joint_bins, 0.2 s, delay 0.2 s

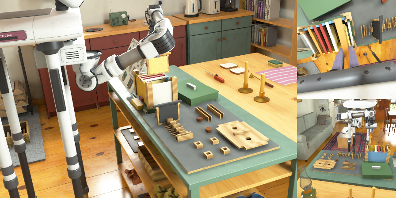R joints 24 113 -74 106 -63 98 79, 606 248 321, 0 0 -100, 13 -99 0, 13. Torso joints 646. Base. Camera 236 -1453 807, 16 91 -39, 98 -21 -7

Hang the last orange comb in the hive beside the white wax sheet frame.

125 126 123 129 125 124 130 16 128 128 128 128
